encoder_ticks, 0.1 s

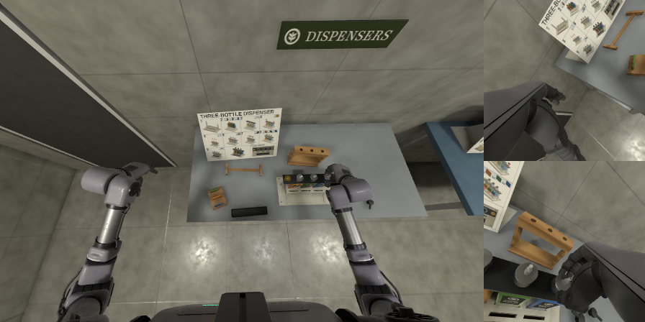R joints -14 27 108 8 -60 31, 417 -425 159, 0 0 -100, 95 -32 0, 25, tips 11 26 124, 22 66 125, 5 66 125, -12 43 56, -28 40 51. L joints -6 35 122 29 -88 -2, 394 404 240, -22 22 -95, -92 26 28, 96, tips 15 12 123, 26 -105 124, 5 -106 125, -16 -106 122, -40 -102 103. Torso joints 729. Base. Camera 216 -1 917, 36 -1 -93, -3 -100 0
1892,2354,3281,2138,1367,2405,25,11,26,124,22,66,125,5,66,125,-12,43,56,-28,40,51,1975,2448,3432,2380,1041,2020,96,15,12,123,26,-105,124,5,-106,125,-16,-106,122,-40,-102,103,729,0,0,2048

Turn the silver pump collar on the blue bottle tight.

1892,2352,3280,2132,1364,2413,26,11,25,124,22,67,125,5,67,125,-12,43,56,-28,41,51,1974,2447,3432,2380,1041,2020,96,15,12,123,26,-105,124,5,-106,125,-16,-106,122,-40,-102,103,729,0,0,2048
